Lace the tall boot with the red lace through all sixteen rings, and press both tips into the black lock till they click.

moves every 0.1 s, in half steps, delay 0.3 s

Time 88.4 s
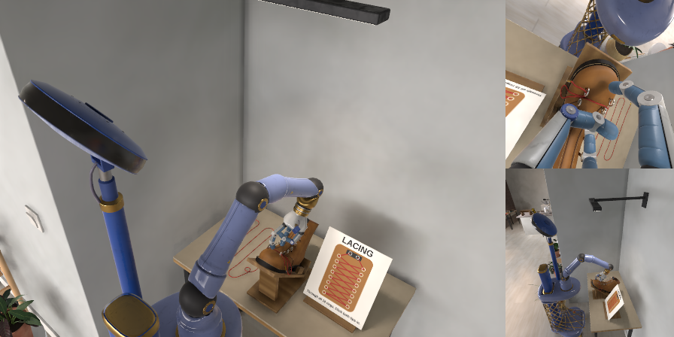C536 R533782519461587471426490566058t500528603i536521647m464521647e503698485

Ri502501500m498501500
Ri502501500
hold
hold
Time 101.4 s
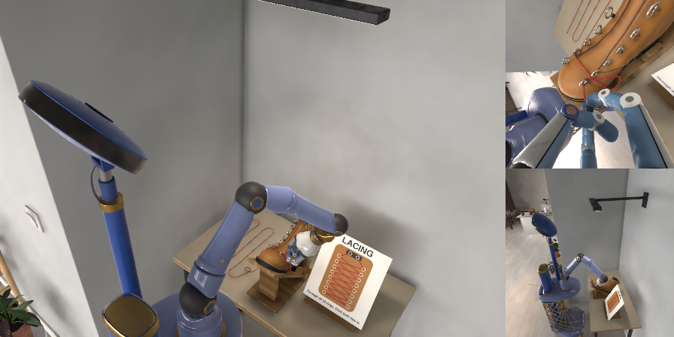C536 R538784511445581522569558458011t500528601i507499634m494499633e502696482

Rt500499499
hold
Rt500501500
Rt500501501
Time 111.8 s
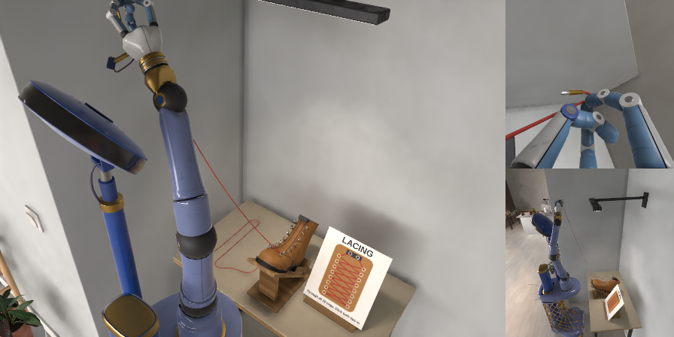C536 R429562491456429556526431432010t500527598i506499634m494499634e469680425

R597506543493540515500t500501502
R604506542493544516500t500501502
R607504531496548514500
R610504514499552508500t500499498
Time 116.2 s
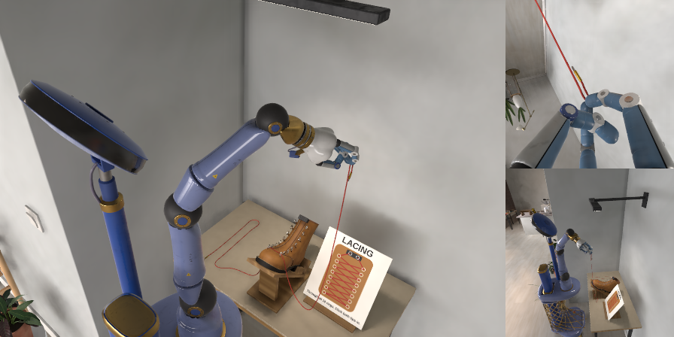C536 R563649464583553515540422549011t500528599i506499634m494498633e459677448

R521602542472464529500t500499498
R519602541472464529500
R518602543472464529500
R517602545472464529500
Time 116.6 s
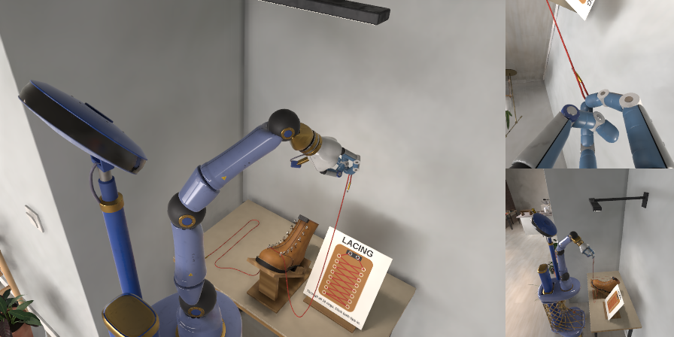C536 R566666471570568520540439568010t500527598i506499634m494498633e463677448

R518602543472466529500
R518604543470466528500t500501501
R518604543470464528500t500501502
R512604541473460525500t500501502
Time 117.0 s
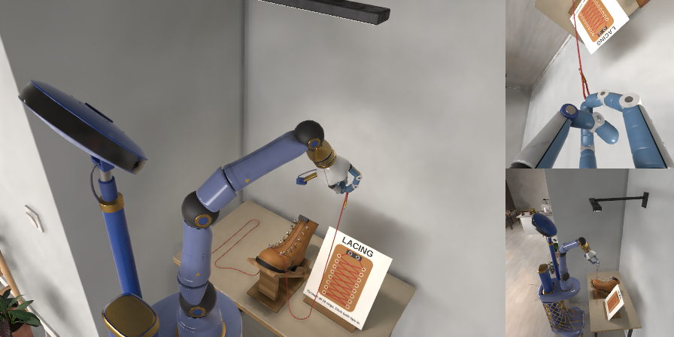C536 R569688480549585519530463588010t500527598i506499634m494498633e473678449

R507608534478454521500
R497610525481448518500t500499498
R488610521483442514500t500499499
R487608520486440511500t500499499e515504496
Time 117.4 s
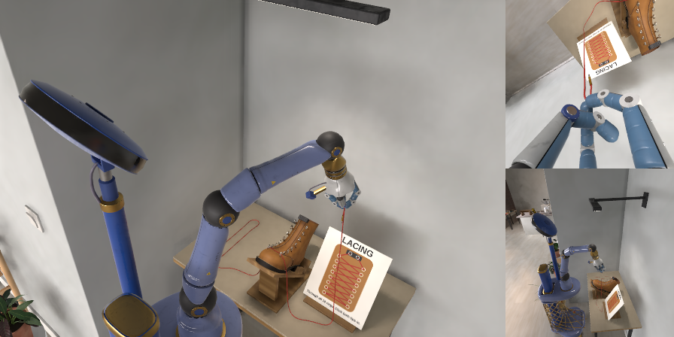C536 R572711488528595512506485599011t500528600i506499634m494498633e484680452

R486608518486440511500t500500499
R486608516485440513500m509500495
R487608520485438513500t500501500
R481604522486442511500t500500501
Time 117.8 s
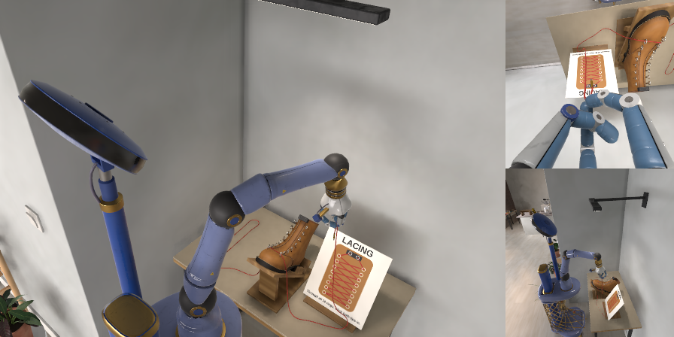C536 R569738493512599509459497591010t500527598i506499634m494498633e488681452

R468598527489446510500t500500502
R451580535490458508500t500500502
R430556548494478504500
R415534556t500500498
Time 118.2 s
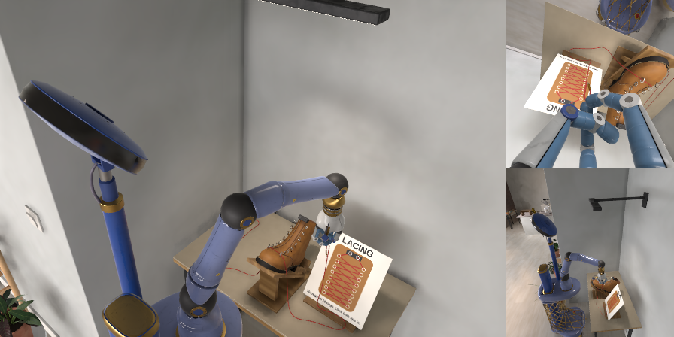C536 R565758497502600502428500570010t500527599i506499634m494498633e495684454

R410520558t500499498
R413514557
R422510557
R425506559
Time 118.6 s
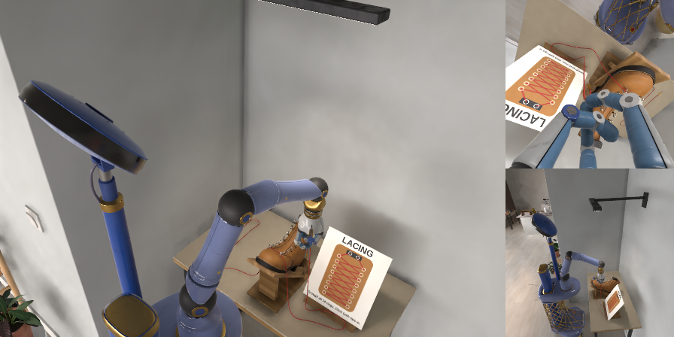C536 R548767508500600499422501562010t500527599i506499634m494498633e490682457

R425504559t500501500
R426504557t500501501
R426506557
R431510557t500501502
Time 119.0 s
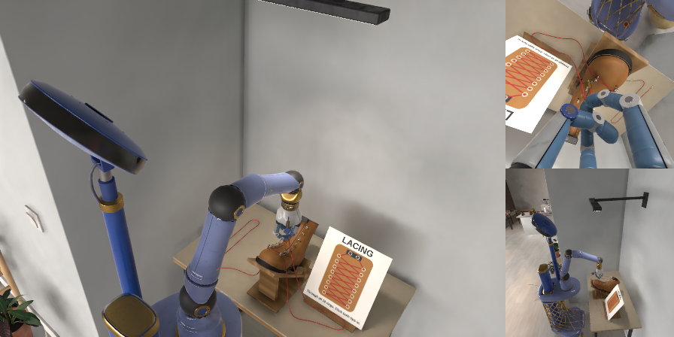C536 R531769521500600499422501563010t500527598i506499634m494498633e485681460

R431518557t500500501
R432528555t500499499
R433538551
R440540545t500499498
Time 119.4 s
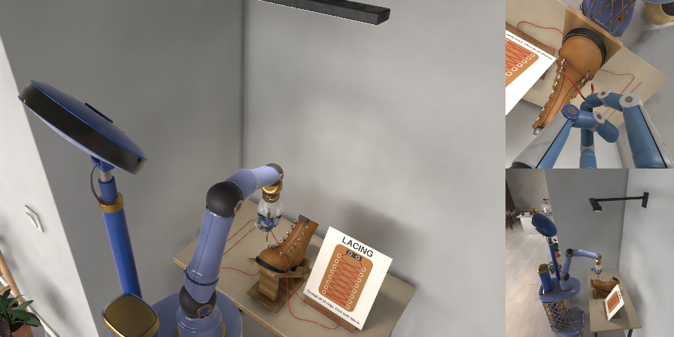C536 R516771533500600499422501563011t500528600i506499634m494498633e484682464

R456532535
R470520522
R487510509t500500501
R497502503t500501501
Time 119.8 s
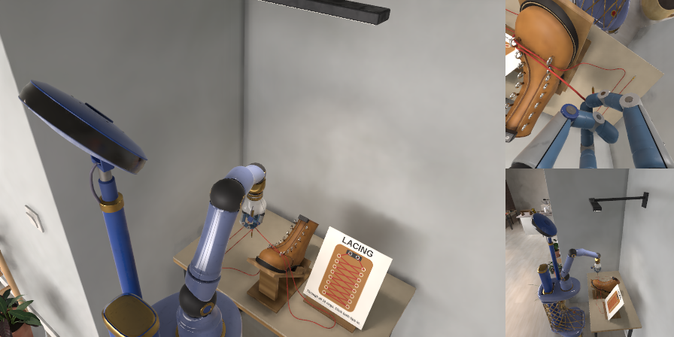C536 R504779543500600499422500563010t500527598i506499634m494498633e486684471

Rt500501502
Rt500501502
hold
Rt500499498
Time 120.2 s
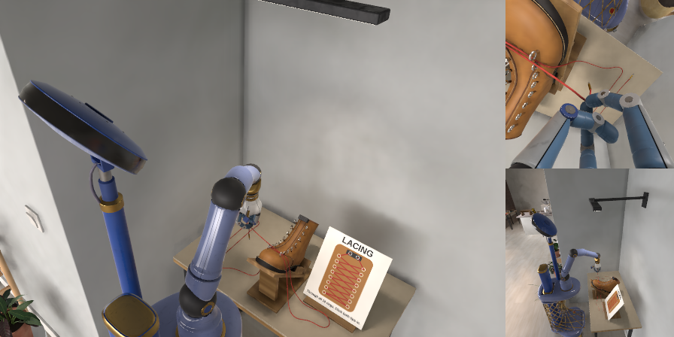C536 R502780544500600500422500563010t500527599i506499634m494498633e486685472

Rt500499498
hold
Rt500500499
hold
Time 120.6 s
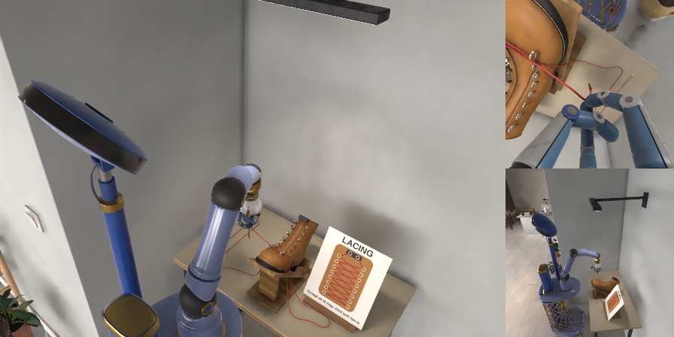C536 R502780544500600500422500563010t500527599i506499634m494498633e486684472

Rt500500501
R497506501t500500501
R493526506t500500502
R487548509t500501502e521514522
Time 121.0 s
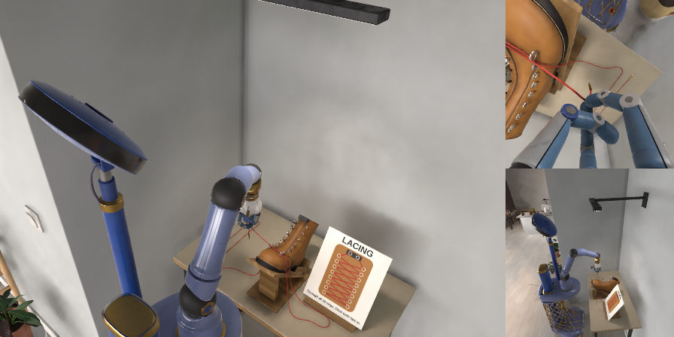C536 R502780544500600500422500563010t500527598i506499634m494498633e486684472

R480570515t500501501
R476580520t500500498
R471578531500502500500t500499498
R470570543501506498500
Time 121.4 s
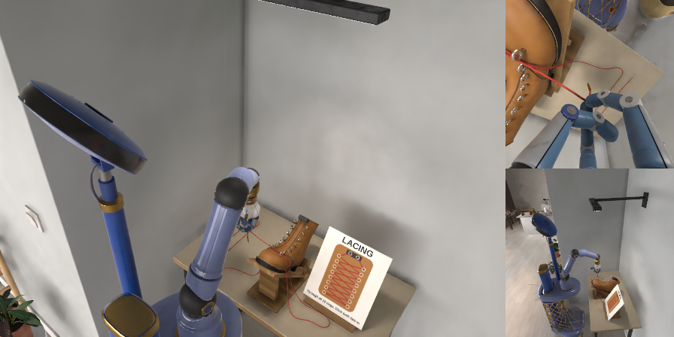C536 R500790546500600500422500563011t500528600i506499634m494498633e490687477

R467558558501510498500
R465546568503514499500
R463542573502516501500
R465540574503516499500t500501501
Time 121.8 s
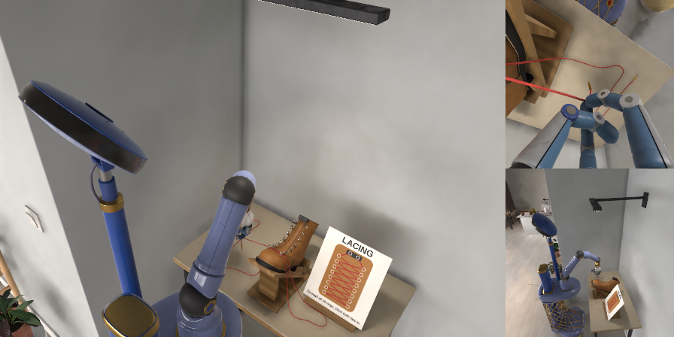C536 R492806557500600499426501567010t500527598i506499634m494498633e493695490

R465540574503516499500
R466540570503516499500t500501502
R476544557501514498500
R487546538503512499500t500499499
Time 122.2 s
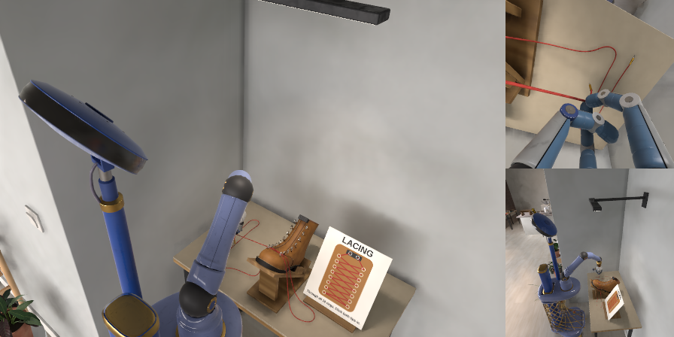C536 R485815573500600499434500575011t500528599i506499634m494498633e491706504

R503542508
R516536483502502501500
R525530469t500500499
R526530468
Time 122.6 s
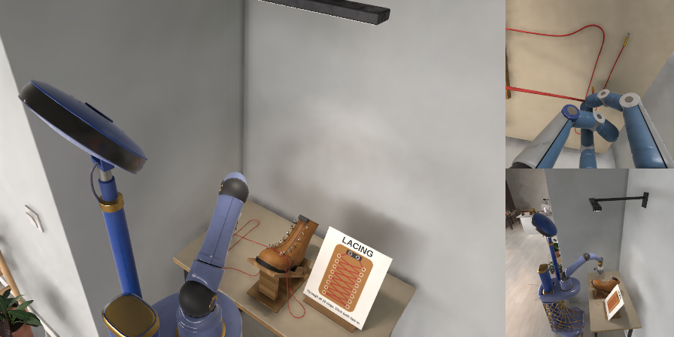C536 R483825578500600500439500579010t500527599i506499634m494498633e489715512

R525526469
R525522469t500500501
R523518469t500500502
R523516469t500501502
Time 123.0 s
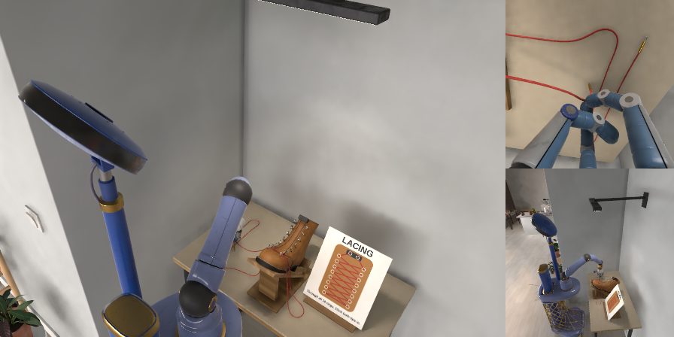C536 R488830573500600500439500579010t500527598i506499634m494498633e492715511

R522518470
R521522472t500500498
R520526476t500499499
R517530477t500499499
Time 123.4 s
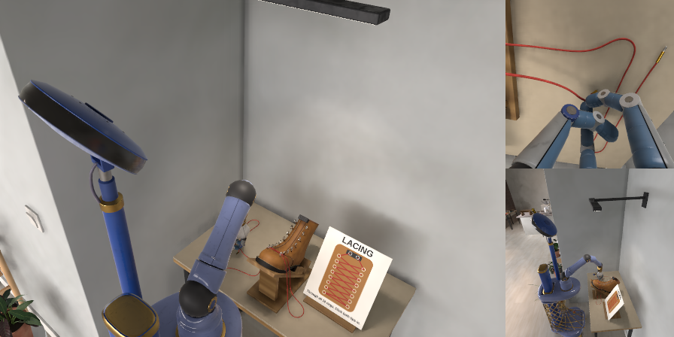C536 R493835565500600500439500579011t500528600i506499634m494498633e495714509

R513532482t500499499
R509536484
R507534490t500501500
R507530494t500501501
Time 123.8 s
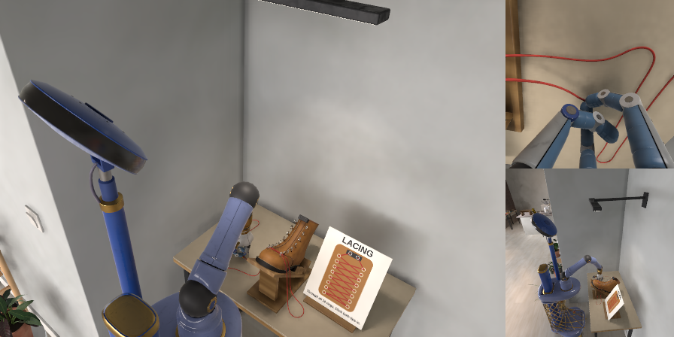C536 R496841561500600500439500579010t500527599i506499634m494498633e497716509

R504518495t500501502
Rt500500502
hold
Rt500499498
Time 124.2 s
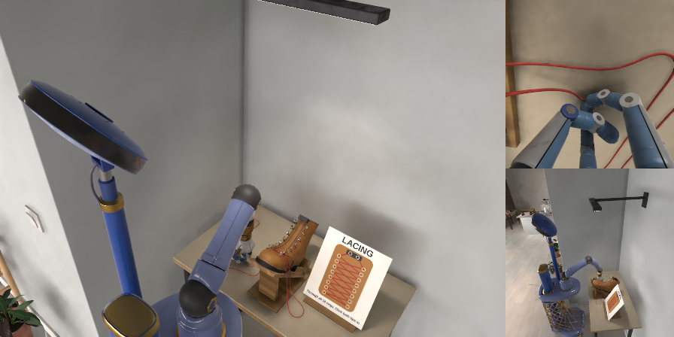C536 R498847560500600500439500579011t500528599i506499634m494498633e498720511

Rt500499498
hold
Rt500500499
hold
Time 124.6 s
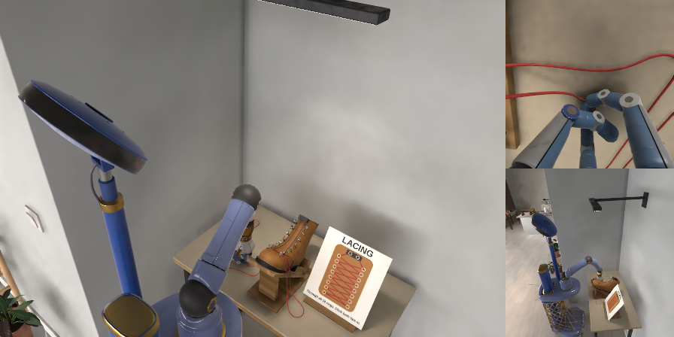C536 R498847560500600500439500579010t500527599i506499634m494498633e498720511

Rt500500501
Rt500500501
Rt500501502
Rt500501502
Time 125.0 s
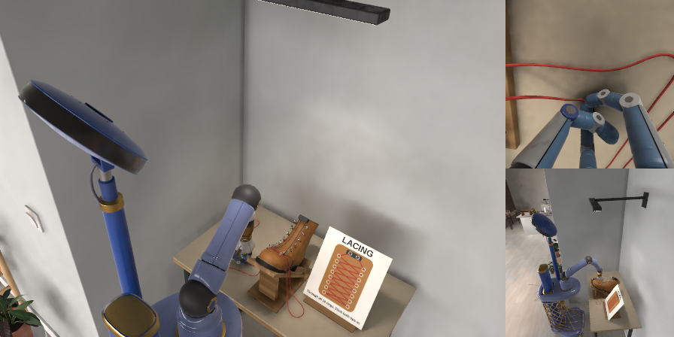C536 R498847560500600500439500579010t500527598i506499634m494498633e498720511

hold
Rt500499498
Rt500499498
hold
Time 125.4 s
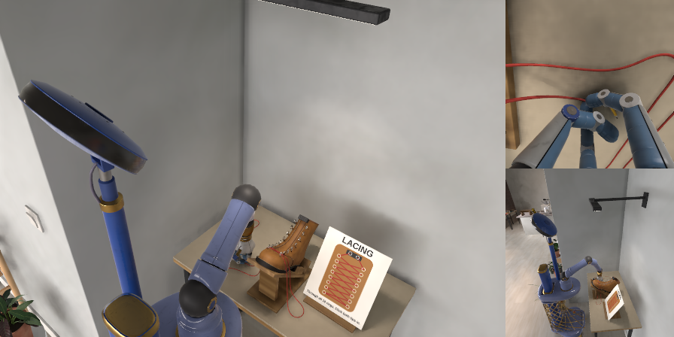C536 R498847560500600500439500579011t500528600i506499634m494498633e498720511

Rt500500499
hold
Rt500500501
hold
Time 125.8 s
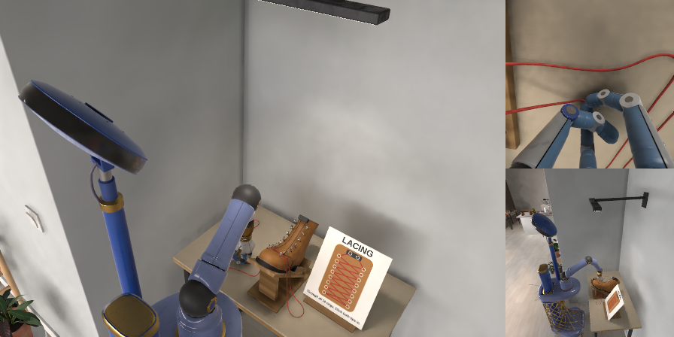C536 R498847560500600500439500579010t500527598i506499634m494498633e498720511

Rt500500502
Rt500501502
Rt500501501
Rt500500498
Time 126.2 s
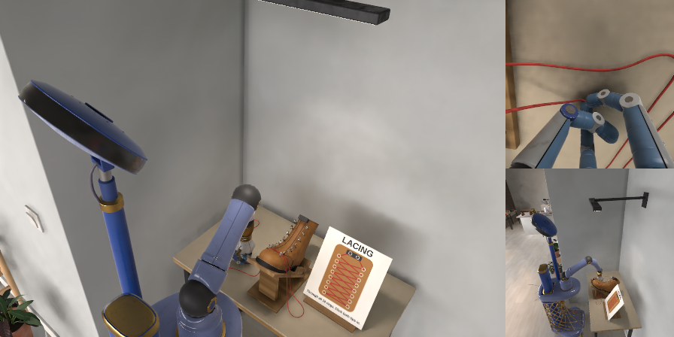C536 R498847560500600500439500579010t500527599i506499634m494498633e498720511

Rt500499498
hold
hold
hold
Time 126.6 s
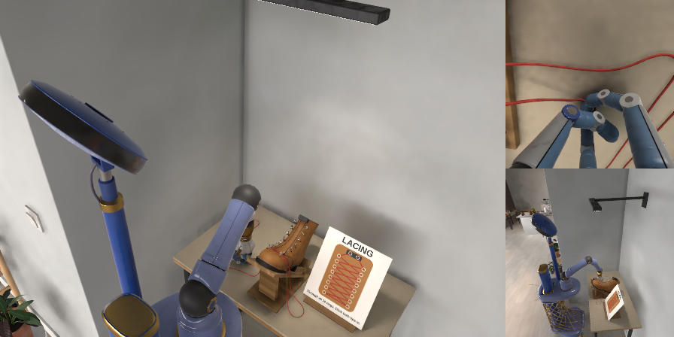C536 R498847560500600500439500579010t500527599i506499634m494498633e498720511

hold
Rt500501501
hold
Rt500501502
